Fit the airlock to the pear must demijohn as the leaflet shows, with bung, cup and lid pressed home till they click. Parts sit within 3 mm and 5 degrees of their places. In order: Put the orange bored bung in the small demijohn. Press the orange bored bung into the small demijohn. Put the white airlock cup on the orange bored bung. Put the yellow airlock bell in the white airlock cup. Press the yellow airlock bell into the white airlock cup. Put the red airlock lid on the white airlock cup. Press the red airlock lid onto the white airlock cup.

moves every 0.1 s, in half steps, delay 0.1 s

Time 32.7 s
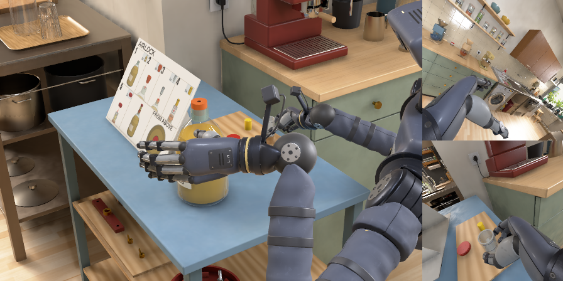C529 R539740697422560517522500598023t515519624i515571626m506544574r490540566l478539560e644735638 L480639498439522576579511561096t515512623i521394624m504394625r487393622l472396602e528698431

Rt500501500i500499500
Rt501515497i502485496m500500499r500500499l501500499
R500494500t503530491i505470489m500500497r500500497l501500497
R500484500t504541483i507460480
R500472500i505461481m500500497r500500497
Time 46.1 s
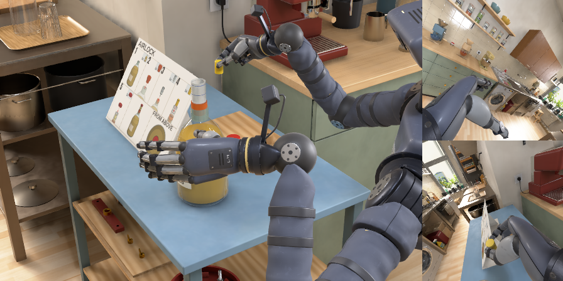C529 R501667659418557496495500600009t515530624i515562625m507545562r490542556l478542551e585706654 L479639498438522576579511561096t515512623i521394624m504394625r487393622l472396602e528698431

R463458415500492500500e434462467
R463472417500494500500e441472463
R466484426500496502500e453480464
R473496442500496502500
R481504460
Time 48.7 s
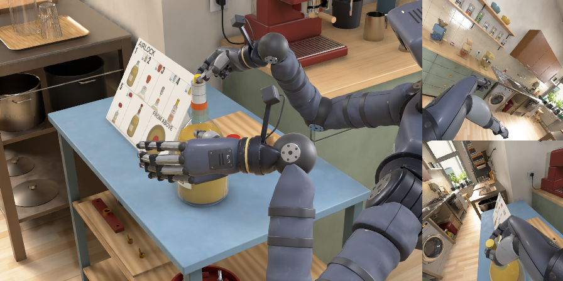C529 R488666631420559490488499599011t515529624i515563625m507545562r490542556l478542551e568701642 L479639498439522576579511561096t515512623i521394624m504394625r487393622l472396602e528698431

R500498500t500496500i500504500
R504494501t500488500i500513500m500499505r500500503l500498504
R518488502t500481500i500520500m500498507r500499503l500499503
R530484503t500481500i500520500m500499508r500498507l501498506
R524488502m499500506r500500504
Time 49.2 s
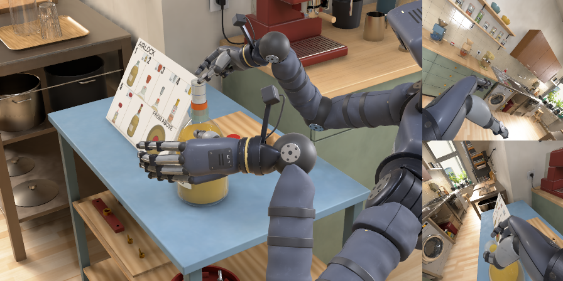C529 R490665631420559490487499599028t515517624i515576625m507544566r490542558l478540553e569701643 L479639498439522576579510561096t515512623i521394624m504394625r487393622l472396602e528698431

Rt500494500m499500505r500499503l500500503
R500500500r500500502l500500502
Rm500500502r500500502l500500502
R498500500500500498500r500500502l501499502
R495496488501498488500r500500502e487472503
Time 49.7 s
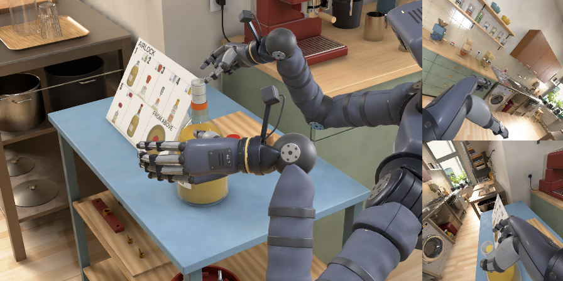C529 R493663631420559490488499599047t515504624i515589625m506543574r490541563l478540558e569700643 L479639498439522576579510561096t515512623i521394624m504394625r487393622l472396602e528698431

R491492471503496478500e498410541
R490496473505500470500e512364561
R494500482504502466500e514364545
R494502482502502466500e503382515 Le500500500
R492502482502500466500e497398497
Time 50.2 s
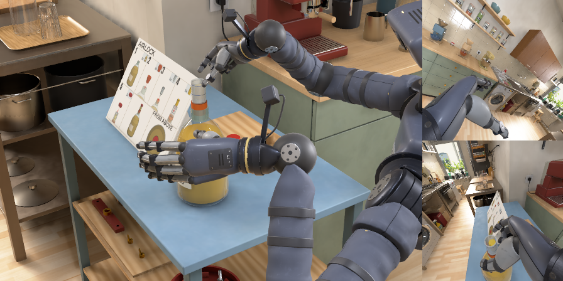C529 R491663626431572492487499599047t515504624i515589625m506544574r490541565l479539559e569676652 L479639498439522576579510561096t515512623i521394624m504394625r487393622l472396602e528698431

R491504479504500466500e490414483
R489506477503500470500e487428476
R492512482501500480500e490454481
R498518491500500490500e501482496
R502522500e507498506
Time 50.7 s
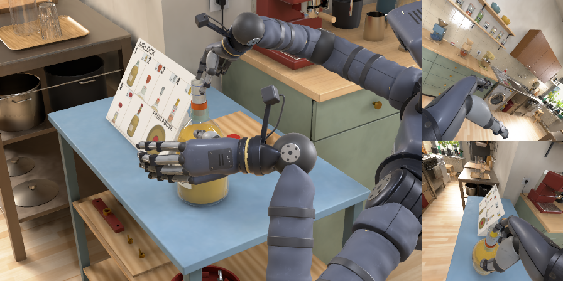C529 R490666620457590495488500599047t515504624i515589625m506544574r490541565l479539559e567655648 L479639497438522576579510561096t515512623i521394624m504394625r487393622l472396602e528698431

R501516502e507496506
R498510500e505492503
R495504495e504490501
R494504492e499490496
R491504494e501488496
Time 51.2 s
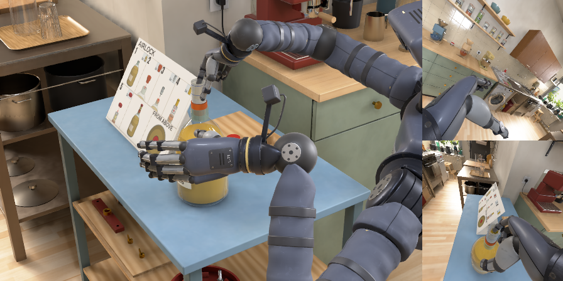C529 R490669620458591495488499599048t515504624i515590625m506544574r490541565l479539559e568652649 L480639498439522576579511561096t515512623i521394624m504394625r487393622l472396602e528698431

R493502496i500498500e501486496
R497496497i500497500e504486499
R499486498e508478500
R500474500e509466496
R505474512500500510500i500501500e526468512
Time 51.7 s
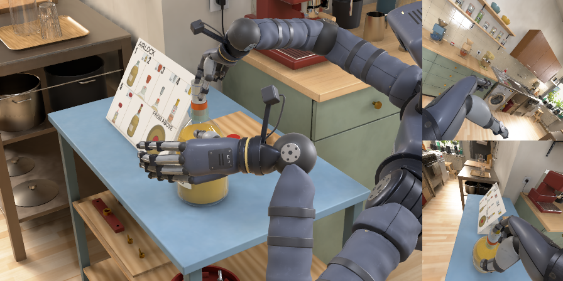C529 R488668619458591495487500599047t515504624i515588625m506544574r490541565l479539559e569648647 L479639498439522576579510561096t515512623i521394624m504394625r487393622l472396602e528698431

R514486528497500522500e549482537
R517496539495500530500e558502549
R517498539496498534500
R514498536497498530500
R513498532496500526500
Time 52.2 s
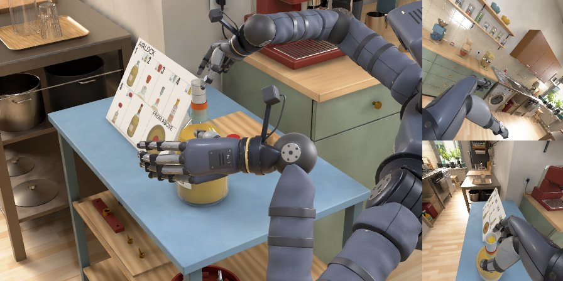C529 R491664626440580493487499599047t515504624i515589625m506544574r490541565l479539559e580645656 L480639498439522576579511561096t515512623i521394624m504394625r487393622l472396602e528698431

R509498523498500518500
R506500510500500508500
hold
hold
R502500500
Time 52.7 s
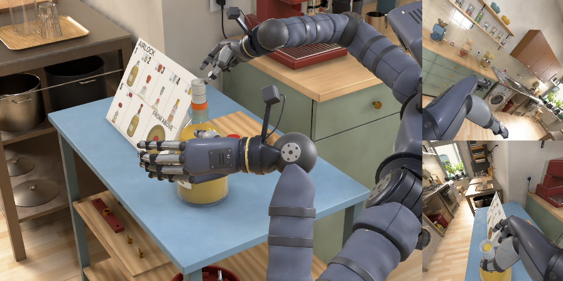C529 R492663631430571491487499599047t515504624i515589625m506544574r490541565l479539559e587649662 L480639498439522576579511561096t515512623i521394624m504394625r487393622l472396602e528698431

R522506510
R546516521
R554534540498498500500e566522534
R550550555498496500500e579532538
R537564567500496500500e580542534
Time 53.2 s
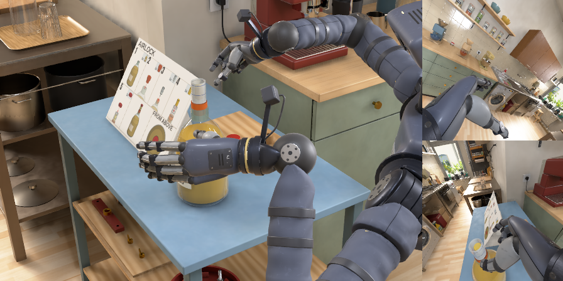C529 R500667635430571491487499599047t515504624i515589625m506544574r490541565l479539559e596652667 L479639498439522576579511561096t515512623i521394624m504394625r487393622l472396602e528698431

R526570570500496500500e576544527
R519572573500494498500e570542519
R516572572500494498500e567534514
R513572573500494500500
R513574573500494500500
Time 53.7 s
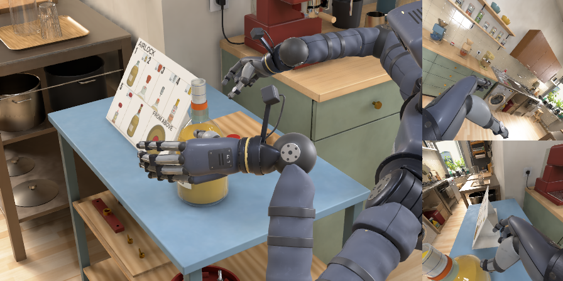C529 R507686655431571487482500598047t515504624i515589625m506544574r490541565l479539559e616663673 L479639498439522576579511561096t515512623i521394624m504394625r487393622l472396602e528698431

R511574573500496500500
R512574571500496500500
R514574571500494500500
R516574572500494500500
R518574570500496500500
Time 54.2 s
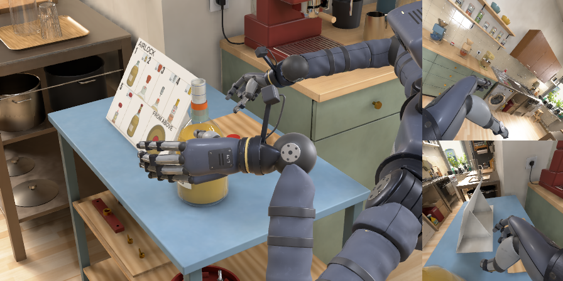C529 R511707675432571484476500597047t515504624i515589625m506544574r490541565l479539559e628671674 L479639498439522576579511561096t515512623i521394624m504394625r487393622l472396602e528698431

R518574570500496500500
R518574568500496500500
R523572567500496500500e506506499
R524566561
R522556555500498500500
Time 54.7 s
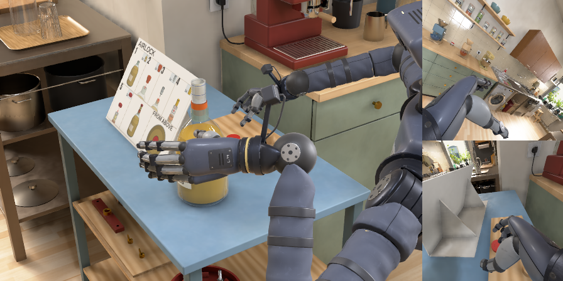C529 R515726692433572480472500596047t515504624i515589625m506544574r490541565l479539559e633674674 L479639498439522576579511561096t515512623i521394624m504394625r487393622l472396602e528698431

R517548541
R511532530
R507516514
hold
hold
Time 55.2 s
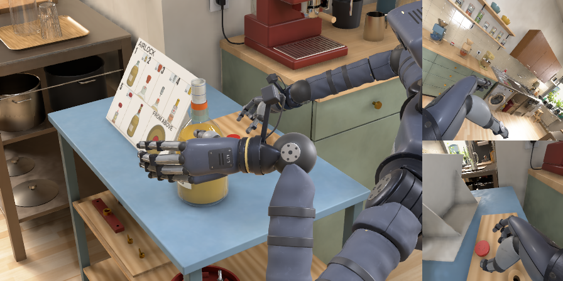C529 R520739704434572479470500595047t515504624i515589625m506544574r490541565l479539559e632677674 L479639498439522576579511561096t515512623i521394624m504394625r487393622l472396602e528698431

hold
R486516497t500505500i500495500
R473532493t500506500i500494500
R469538492t500506500i500494500
R473532493t500505500i500494500
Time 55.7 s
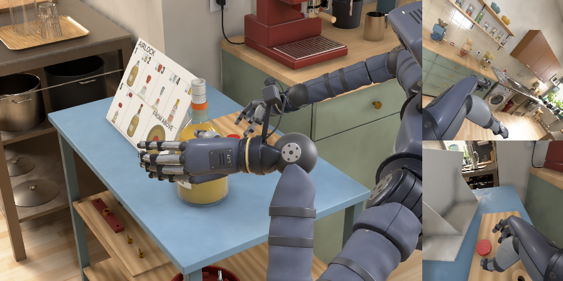C529 R518742704433572479470500596044t515506624i515587625m506544574r490541565l479539559e629679674 L480639498439522576579511561096t515512623i521394624m504394625r487393622l472396602e528698431

R479526493t500505500i500494500
R485518494
R490510498t500504500i500495500
R496506499t500503500i500495500
R498502500t500503500
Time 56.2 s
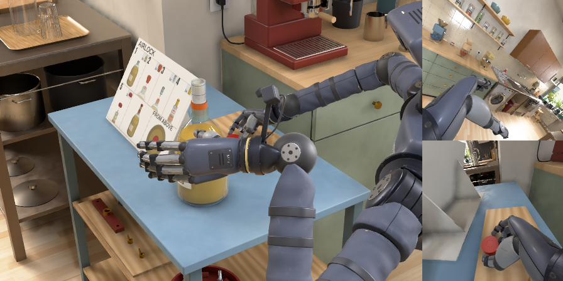C529 R512749702433572479470500596032t515514624i515578625m506544574r490541565l479539559e623683673 L479639498439522576579511561096t515512623i521394624m504394625r487393622l472396602e528698431

Rt500504500i500496500
Rt500504500i500496500
Rt500505500i500496500
Rt500503500i500497500
R500498500t500510499i501491499m500500498r500500499l500500498
R500494500t501516497i502485496m500500497r500500497l501500497
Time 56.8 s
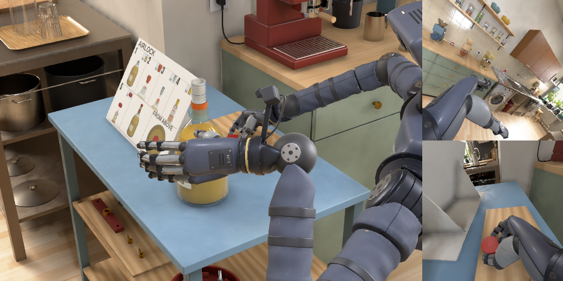C529 R512749702433572479470500596027t515517624i515573625m506544574r490541565l479539559e622683673 L480639498439522576579511561096t515512623i521394624m504394625r487393622l472396602e528698431

R500476498t501517497i502484496m500500497
R499454496t501513498i501487497m500500497r500500497l501501497
R499432487t500511498i500490498m500500497r500500497e517464504
R497416477t501513498i501488498m500500497l500500498e517462504
R496408466t501511498i501490498m500500497r500500497l500500498e520466503
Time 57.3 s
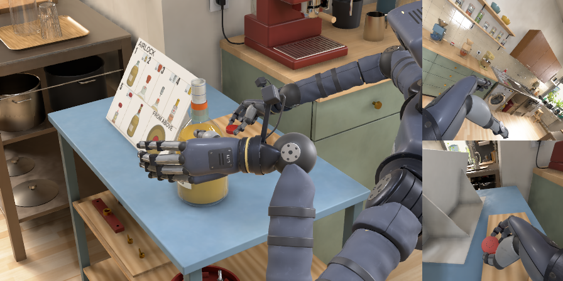C529 R511737700433572480471500596025t515518624i515572625m506544569r490541561l479540555e625678674 L479639498439522576579511561096t515512623i521394624m504394625r487393622l472396602e528698431

R495406460t500508499i501492499m500500497l500500498e522470501
R494406455t500510499i501490498m500500497r500501497l500501498e514474501
R493406451t500512499i501488498m500500497l500501498
R492408449t501514498i502486497r500501498
R490410448t501516497i502485496m500501498r500501499l500501499
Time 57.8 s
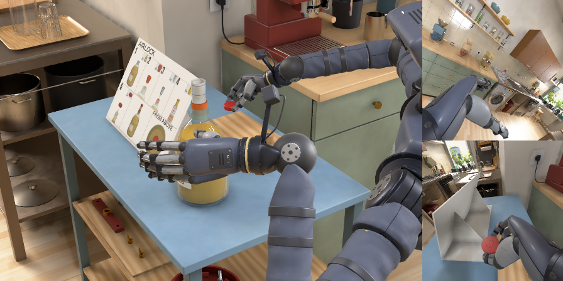C529 R510711688433572480471500596025t515518624i515572625m506544565r490541557l478541552e630671674 L479639498439522576579511561096t515512623i521394624m504394625r487393622l472396602e528698431

R489410444t501517497i502483496r500501499l500501499
R487412441t501516497i501485497
R484416439t501510498i501491498r500501499e471472499
R483418436t501508499i501492499e466466498
R481420434e460468496
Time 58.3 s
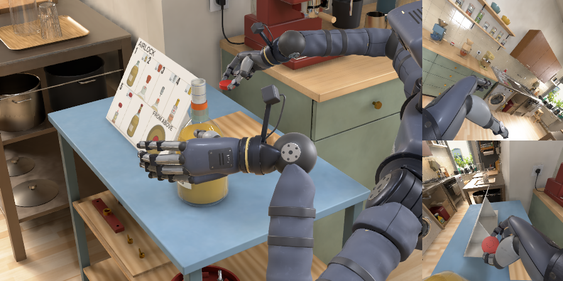C529 R507687672433572480471500596026t515518624i515572625m506545563r490543556l478542551e625665674 L480639498439522576579511561096t515512623i521394624m504394625r487393622l472396602e528698431

R478424431e454468495
R474430428e445466491
R471434423e440460485
R464444419
R460454418
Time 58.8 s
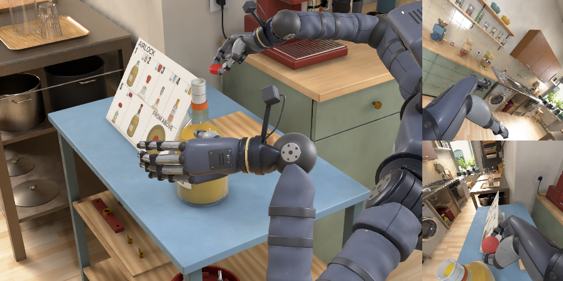C529 R500667651433572479471500596026t515518624i515572625m506545563r490543556l478542551e612655672 L480639498439522576579511561096t515512623i521394624m504394625r487393622l472396602e528698431

R457472422
R457490430e435476472
R464504446r499500501l501500501e448482475
R474508463t500509499
R486506482
